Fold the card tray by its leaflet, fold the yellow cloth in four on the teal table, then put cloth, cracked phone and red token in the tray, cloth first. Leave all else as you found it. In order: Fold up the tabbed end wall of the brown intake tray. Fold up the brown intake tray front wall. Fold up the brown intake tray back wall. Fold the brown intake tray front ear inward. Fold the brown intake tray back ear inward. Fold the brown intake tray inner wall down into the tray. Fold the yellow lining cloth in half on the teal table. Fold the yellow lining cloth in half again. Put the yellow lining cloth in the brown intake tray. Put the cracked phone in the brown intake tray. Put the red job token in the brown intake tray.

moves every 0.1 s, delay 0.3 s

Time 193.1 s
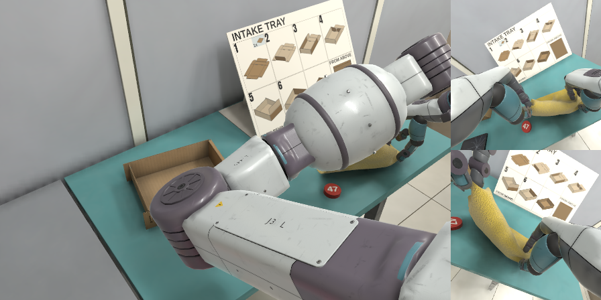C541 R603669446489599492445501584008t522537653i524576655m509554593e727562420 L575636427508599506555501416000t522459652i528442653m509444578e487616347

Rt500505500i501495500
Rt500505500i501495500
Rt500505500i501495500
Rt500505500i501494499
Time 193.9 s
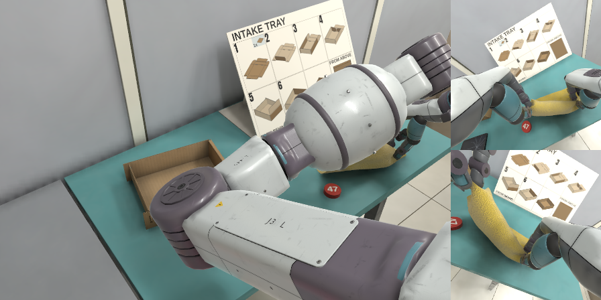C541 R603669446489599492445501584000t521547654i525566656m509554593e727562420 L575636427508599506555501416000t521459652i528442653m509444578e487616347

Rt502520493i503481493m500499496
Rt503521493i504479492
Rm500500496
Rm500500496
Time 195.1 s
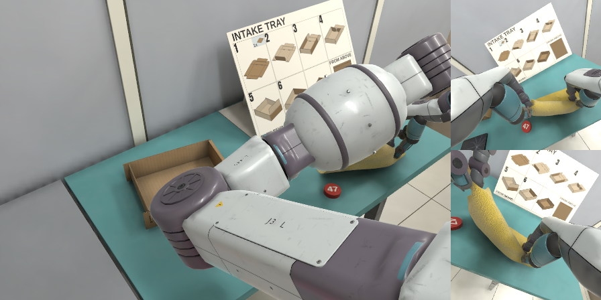C541 R603669446489599492445501584000t519550654i531564655m509554581e727562420 L575636427508599506555501416000t521459652i528442653m509444578e487616347

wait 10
R501493501
R502486502
R504481503501500499500
R506479504
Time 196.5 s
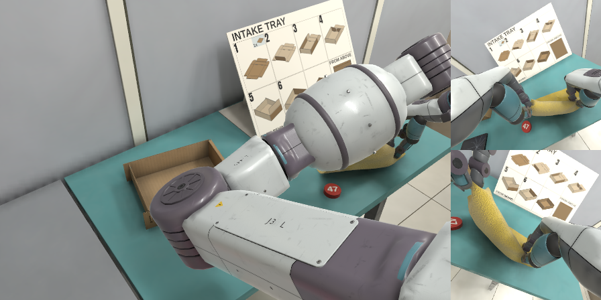C541 R603669446489599492445501584000t519550654i531564655m509556579e727562420 L575636427508599506555501416000t521459652i528442653m509444578e487616347

R507477506
R509476507
R509475507
R508475506
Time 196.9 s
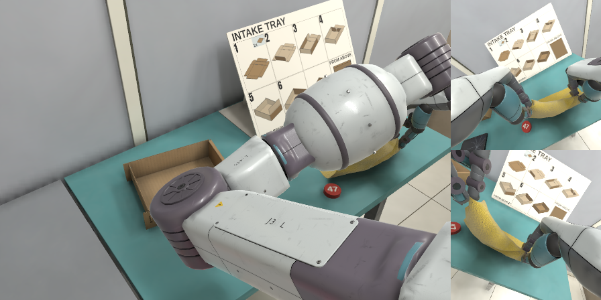C541 R605661447490599493445501584000t519550654i531564655m509556579e730558417 L575636427508599506555501416000t521459652i528442653m509444578e487616347

R505475505e510489488
R504474504e509492488
R503473503
R503476503
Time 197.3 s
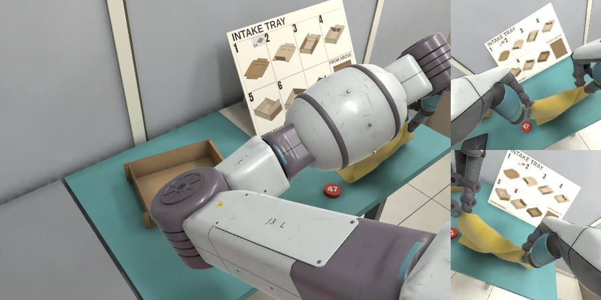C541 R609650450490599493445501584000t519550654i531564655m509556579e734551412 L575636427508599506555500416000t521459652i528442653m509444578e487616347

R502485502
hold
hold
hold
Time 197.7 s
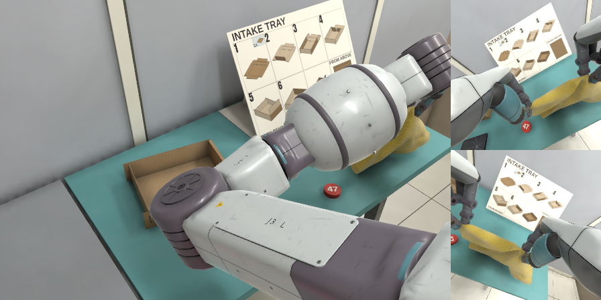C541 R610640451490599493445501583000t519550654i531564655m509556579e737548407 L575636427508599506555501416000t521459652i528442653m509444578e487616347

hold
hold
hold
hold
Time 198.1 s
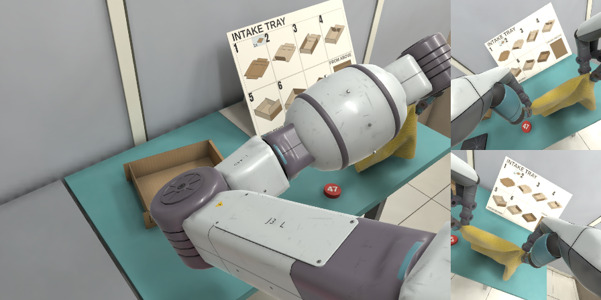C541 R610639451490599493445501583000t519550654i531564655m509556579e737547407 L575636427508599506555500416000t521459652i528442653m509444578e487616347

hold
hold
hold
hold
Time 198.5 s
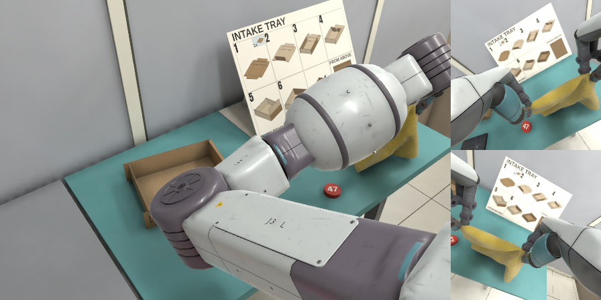C541 R610639451490599493445501583000t519550654i531564655m509556579e737547407 L575636427508599506555501416000t521459652i528442653m509444578e487616347

hold
hold
hold
hold
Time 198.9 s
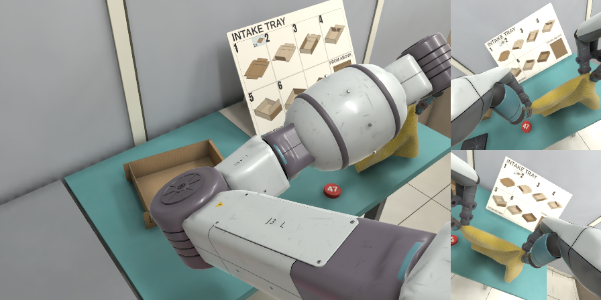C541 R610639451490599493445501583000t519550654i531564655m509556579e737547407 L575636427508599506555501416000t521459652i528442653m509444578e487616347

hold
hold
hold
hold
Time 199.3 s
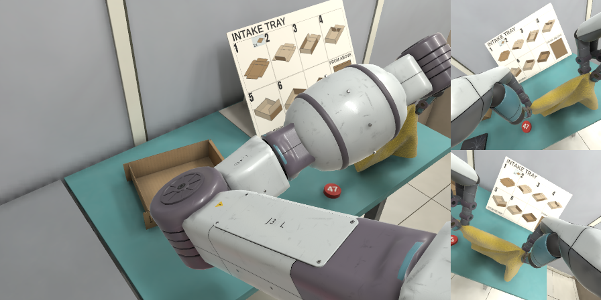C541 R610639451490599493445501583000t519550654i531564655m509556579e737547407 L575636427508599506555501416000t521459652i528442653m509444578e487616347

R499497501 L502485502e494478510
R498495502 L503471504e490455519
R498494504 L503465505e488444521
R497496505 L502470505e489446517
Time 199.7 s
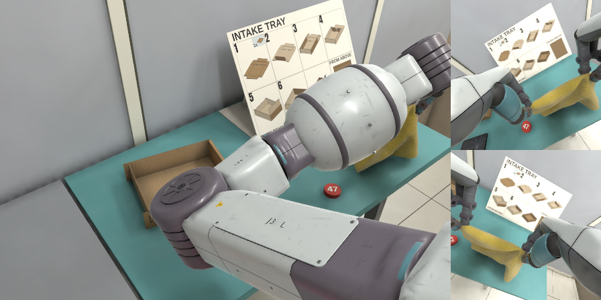C541 R610639451490599493445501583000t519550654i531564655m509556579e737547407 L575636427508599506555501416000t521459652i528442653m509444578e487616347

R496497506 L500474506500499499500e491451512
R495498506 L499478506e493457508
R493499508 L497484507e493462505
R491499511 L494487510e493466503
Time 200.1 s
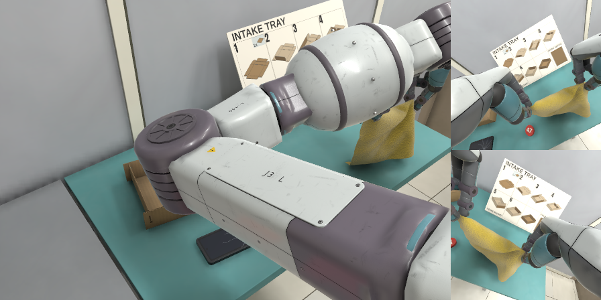C541 R609637453490599493445501583000t519550654i531564655m509556579e737548407 L576624428508600506555501416000t521459652i528442653m509444578e482595355

R489500516 L490489516e495477500
R488500519 L488491520e497488499
R485501522 L485492523e497493498
R483501525 L483494525e496495498
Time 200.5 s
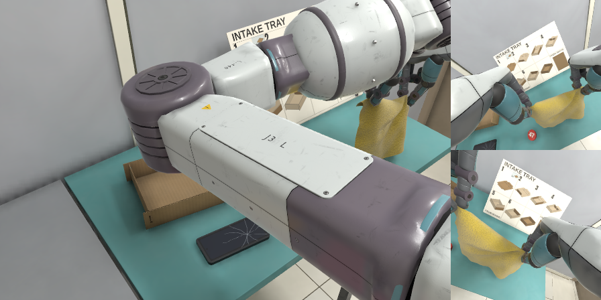C541 R607637456490599492445501583000t519550654i531564655m509556579e735550410 L575617431508599506555501417000t521459652i528442653m509444578e480578358

R481499528 L480495528e497496498
R482499527 L480498528e497498498
R488499517 L487498518
R496500506 L495500506
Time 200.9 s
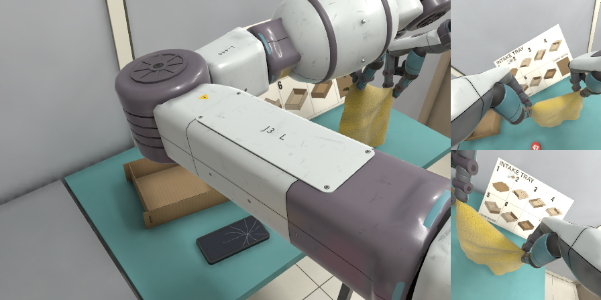C541 R600637467490599492445501583000t519550654i531564655m509556579e730556417 L568613443508600505555500417000t521459652i528442653m509444578e479573358

L500499500
hold
L501500499501500500500
R500501501
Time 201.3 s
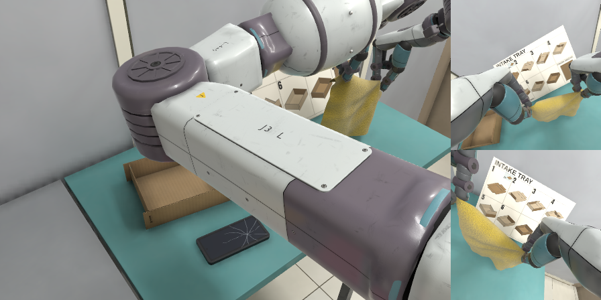C541 R595637473491599492445502583000t519550654i531564655m509556579e725561422 L564613449508599505555500417000t521459652i528442653m509444578e478573358

R500502502
R500501502
hold
hold
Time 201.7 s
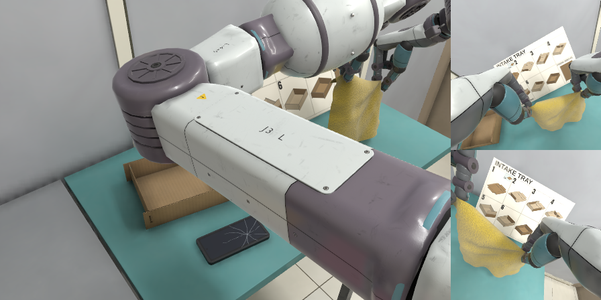C541 R596637473490599492445501583000t519550654i531564655m509556579e725561422 L564613449508599506555501417000t521459652i528442653m509444578e478573357

hold
hold
hold
hold
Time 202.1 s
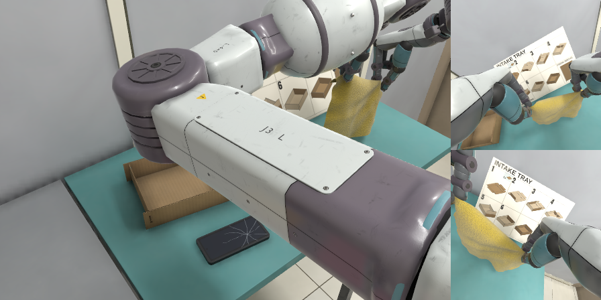C541 R596637474490599492445501583000t519550654i531564655m509556579e725561422 L564612449508599507555501417000t521459652i528442653m509444578e478573357

hold
hold
hold
hold
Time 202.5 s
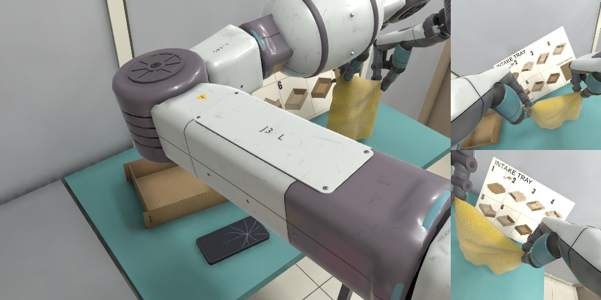C541 R596637474490599492445501583000t519550654i531564655m509556579e725561422 L564613449508599506555501417000t521459652i528442653m509444578e478573357

hold
hold
hold
hold
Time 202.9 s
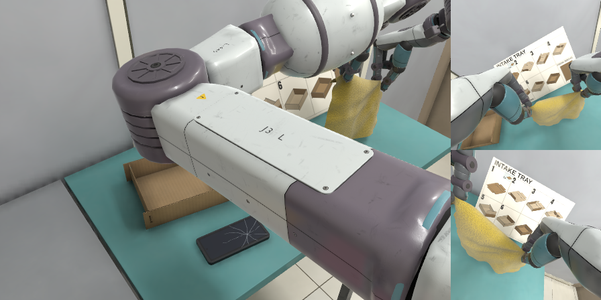C541 R596637474490599492445501583000t519550654i531564655m509556579e725561422 L564613449508599506555501417000t521459652i528442653m509444578e478573357

hold
hold
hold
hold
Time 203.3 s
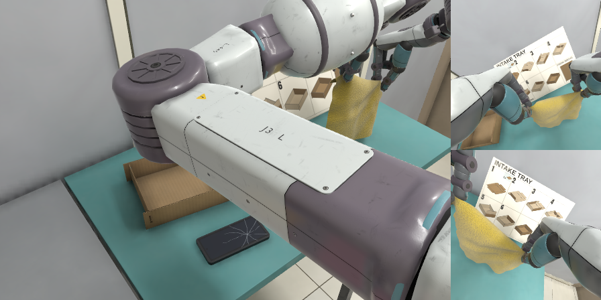C541 R596637474490599492445501583000t519550654i531564655m509556579e725561422 L564613449508599506555501417000t521459652i528442653m509444578e478573357

hold
hold
hold
hold
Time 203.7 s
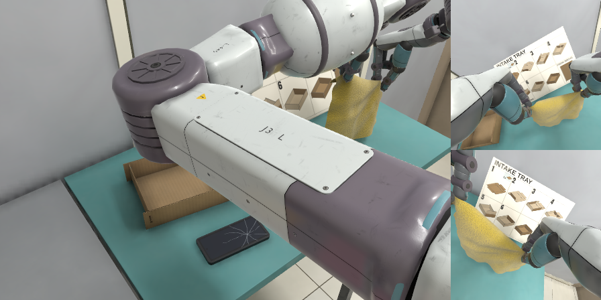C541 R596637474490599492445501583000t519550654i531564655m509556579e725561422 L564613449508599506555501417000t521459652i528442653m509444578e478573357

hold
hold
hold
hold
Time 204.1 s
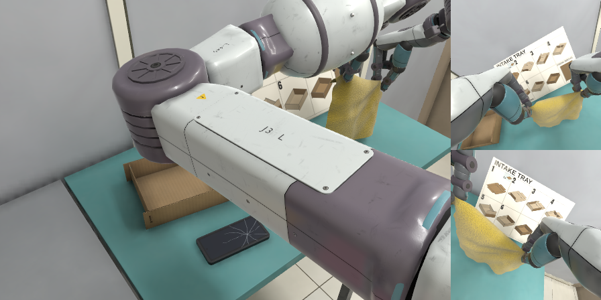C541 R596637474490599492445501583000t519550654i531564655m509556579e725561422 L564613449508599506555501417000t521459652i528442653m509444578e478573357

hold
hold
R497506506 L497505505
R495510511 L496511509
R495512511 L497515509
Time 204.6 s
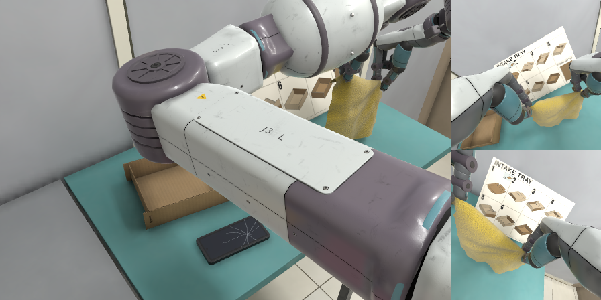C541 R596637474490599492445501583000t519550654i531564655m509556579e725561422 L564613449508599506555501417000t521459652i528442653m509444578e478573357

R497509509 L500515506
R500506505 L505515500
R503504503 L510516494e504507502
R506503502 L517518489e505507503
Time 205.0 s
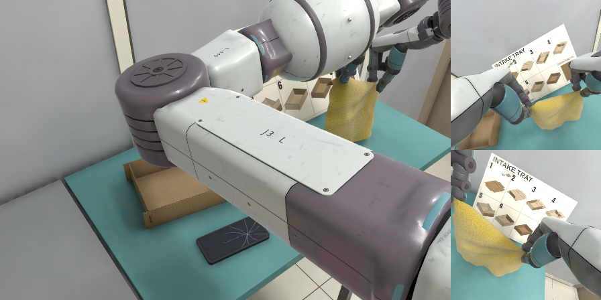C541 R595640476490599492445501583000t519550654i531564655m509556579e723563424 L563615451508599506555501417000t521459652i528442653m509444578e479575358

R508502502 L522519486
R509502502 L525520483
R509503503 L525520481
R508503502 L523518480e509511505
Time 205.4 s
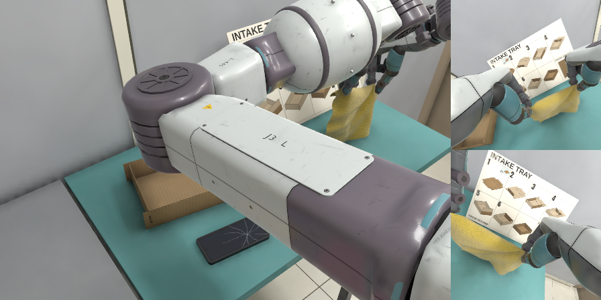C541 R595642479490599492445501583000t519550654i531564655m509556579e723563424 L566622451508599506555501417000t521459652i528442653m509444578e480579358

R507503500501500500500 L520518480
R507505495503501502500 L516516481
R508506490505501504500 L514516481499500501500
R511508484506501504500 L513515481
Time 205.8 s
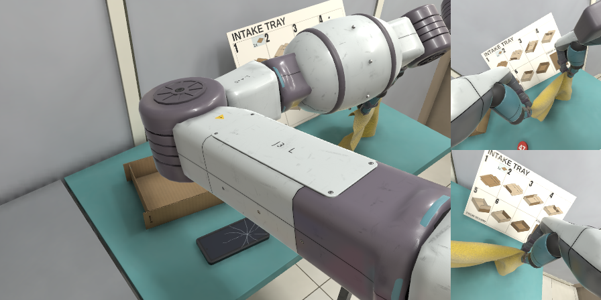C541 R599644480490599492445501583000t519550654i531564655m509556579e725562422 L577632442509599507555501417000t521459652i528442653m509444578e484585360

R513509478506501504500 L512513482e504508500
R514511476506501504500 L510513484e502506500
R514512476507500505500 L508511487
R513515476507500505500 L505510489
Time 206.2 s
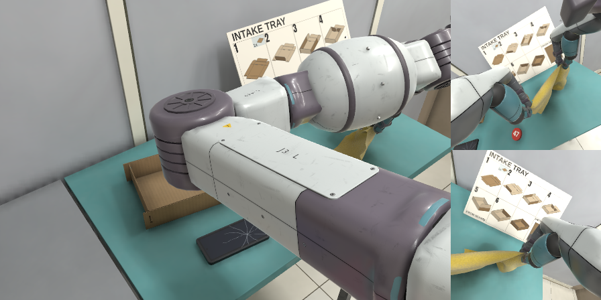C541 R602646476486599499446493584000t519550654i531564655m509556579e728558418 L583638434508599507555501417000t521459652i528442653m509444578e487590361

R512516477507501505500 L502507492
R512518477508501505500 L500507493
R512519477508501506500 L498506493
R511519478508501506500 L497506494
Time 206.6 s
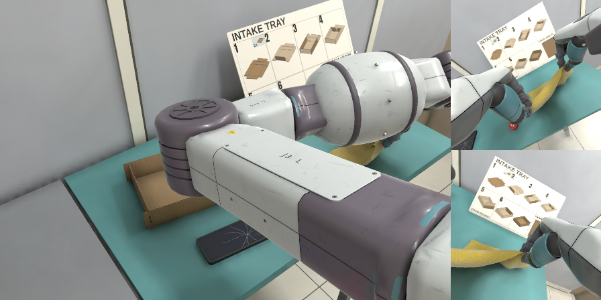C541 R607650468481598508448483583000t519550654i531564655m509556579e733552412 L586642428508599506555501417000t521459652i528442653m509444578e488593360

R511519480508501505500 L496506495
R509518482508501505500 L495507498
R508517484507501505500 L494508500
R506517485506501504500 L494509502
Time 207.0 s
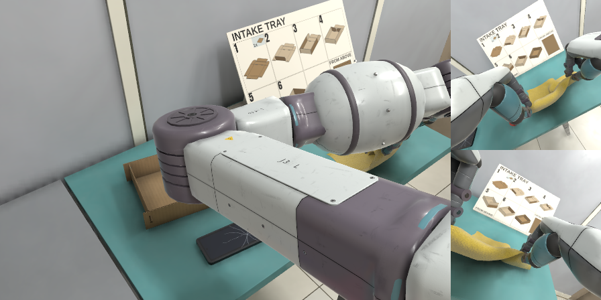C541 R612658457472594521452467581000t519550654i531564655m509556579e735552410 L586646425508599506555501417000t521459652i528442653m509444578e486595359

R506516486506501504500 L494509504e496499496
R506515488507501504500 L493509507
R505514489506500504500 L492508508
R503510494 L495506504
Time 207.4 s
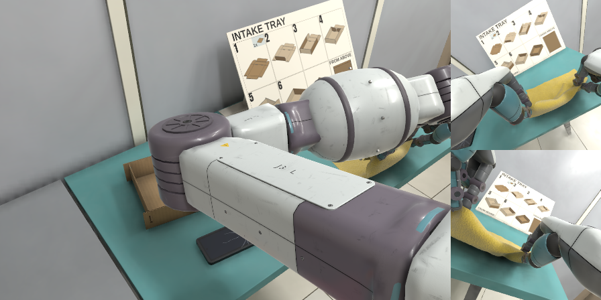C541 R615665450466589532456455578000t519550653i531564655m509556579e734556411 L583649425508599506555501417000t521459652i528442653m509444578e485596357

R500504498501500501500
hold
L500500500
hold
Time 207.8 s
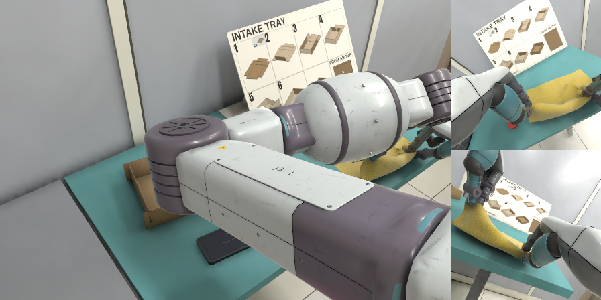C541 R617670446462584539459447574000t519550653i531564655m509556579e732560414 L581652427508599506555500417000t521459652i528442653m509444578e484596355

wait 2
R500499500t504515495i497484494
Rt504510497i496489496
Rt504511497
Rt506513496i500488495
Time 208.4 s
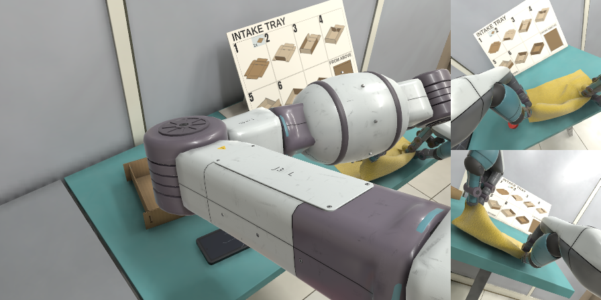C541 R617670446461584539459447574000t518550653i531564655m509556579e732560415 L581652427508599506555501417000t521459652i528442653m509444578e484596355

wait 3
Rt507512497i501491497
L499501502
L495506511
L491511522
R500501500 L490514525e501501501
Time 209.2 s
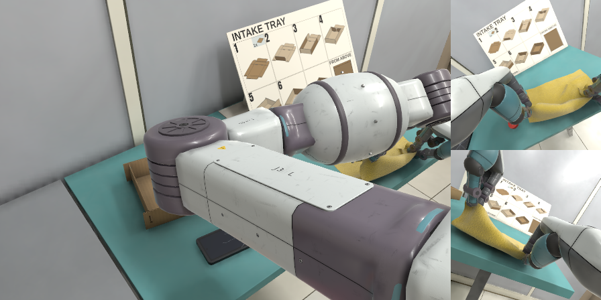C541 R617670446461584539459447574000t515548653i526563655m509556579e732560415 L581652427508599506555501417000t521459652i528442653m509444578e484596355

L490515523e501500501
Rt507513497i501489496 L491514520e501502501
Rt507515496i502487495 L493513517e501504500
Rt507516495i502485494 L494513514e502505500
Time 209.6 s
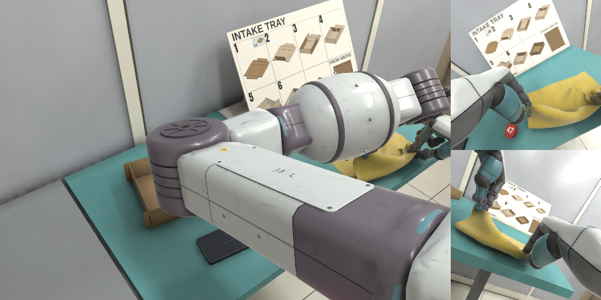C541 R617670446462584539459447574000t515549653i526563655m509556579e732560415 L578656435508600506555500417000t521459652i528442653m509444578e484597356

Rt507518495i502484494 L494513513e502505499
Rt507520494i502482493 L496513510e502505499
L497512507e501505499
L498508504
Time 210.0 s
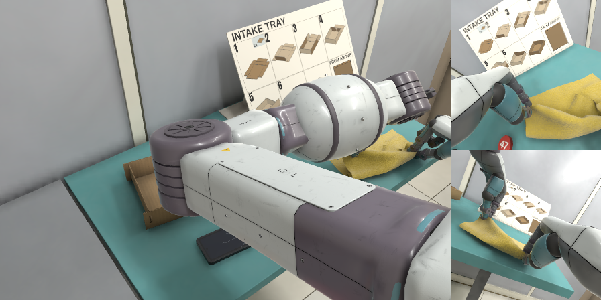C541 R617670446462584539459447574000t515549653i526563655m509556579e732560414 L575662442508600506555500417000t521459652i528442653m509444578e485598356

L499503502
hold
hold
hold
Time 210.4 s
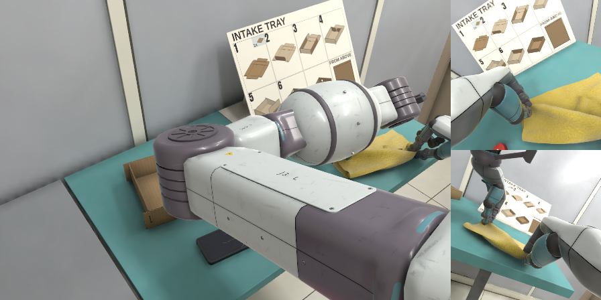C541 R617670446461584539459447574000t515549653i525563655m509556579e732560414 L574667446508599506555500417000t521459652i528442653m509444578e486600356

hold
Lt502485496
Lt501492498i499503499m500501503
Lt501508500i497480503m500501507
Lt501520501i495468502m500503510
Lt501522501i494466501m500500508
Li496477499m499500508
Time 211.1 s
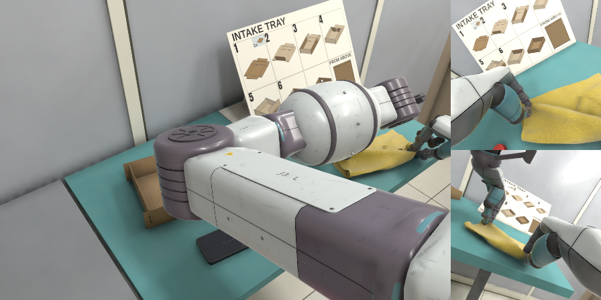C541 R617670446461584539459447574000t515549653i526563655m509556579e732560414 L574666446508599506555501417000t520459652i527441654m509445580e486600356

Li498490499
Lt500502500m500500503
hold
hold
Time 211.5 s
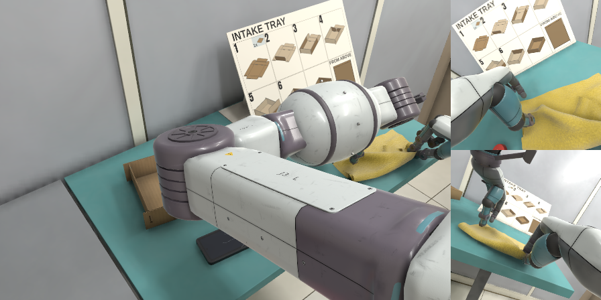C541 R617670446461584539459447574000t515549653i526563655m509556579e732560414 L574666446508599506555501417034t521479653i522405655m508446591e486600356

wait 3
L500499500
L500498500
L499498501
L499498501
L500497501
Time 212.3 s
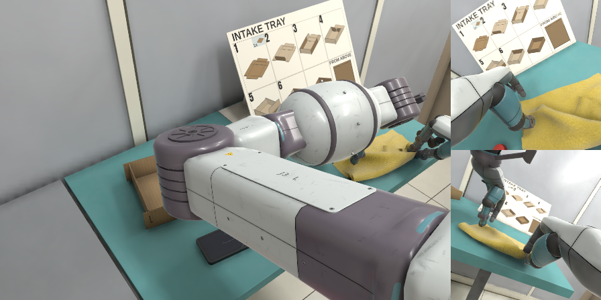C541 R617670446461584539459447574000t515549653i526563655m509556579e732560414 L574666446508599506555501417036t521481653i521404655m509446593e486600356

L500495500
L501491499
L501487497
L502485495e497491501
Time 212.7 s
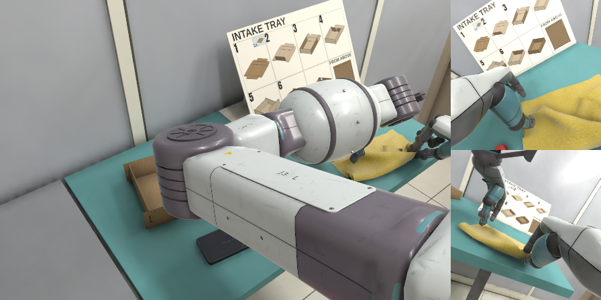C541 R617670446461584539459447574000t515549653i526563655m509556579e732560414 L573665446508599506555501417036t521481653i521404655m509446593e486600356

L504485492
L508490487
L511497482
L513502479e501504499
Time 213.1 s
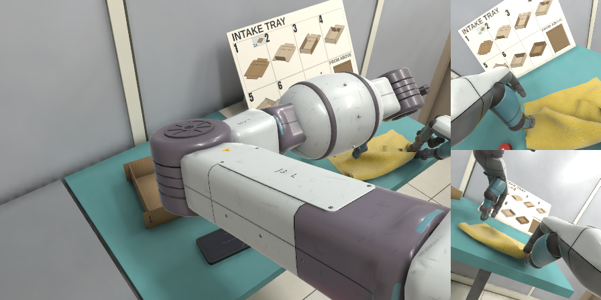C541 R617670446461584539459447574000t515549653i526563655m509556579e732560414 L574660445508599506555501417036t521481653i521404655m509446593e485597356

L514504478e501504500
L514504477e502506500
L514504478e503507499
L509502486e502504500
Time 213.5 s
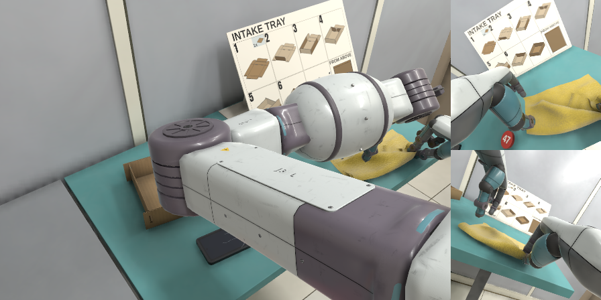C541 R617670446461584539459447574000t515549653i526563655m509556579e732560415 L578658437508599507555501417036t521481653i521404655m509446593e485598356

hold
hold
hold
hold
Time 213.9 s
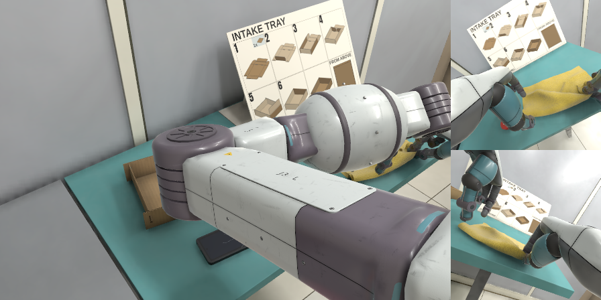C541 R617670446461584539459447574000t515549653i526563655m509556579e732560415 L583659429508599507555501417036t521481653i521404655m509446593e486600356

hold
L501510498500502500500
L501519496500504500500
L501522496500504500500e498508494
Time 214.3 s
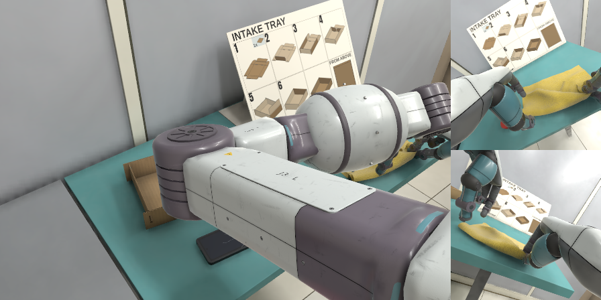C541 R617670446462584539459447574000t515549653i526563655m509556579e732560414 L583659429508599506555501417036t521481653i521404655m509446593e486600356

L500518497500503500500e498505495
L500516498e499505496
L500513499e500506497
L500507500
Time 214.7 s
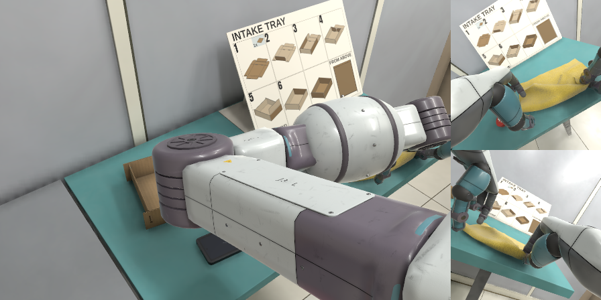C541 R617670446462584539459447574000t515549653i526563655m509556579e732560414 L583665428508599506552501414036t521481653i521404655m509446593e486603354

hold
hold
hold
hold
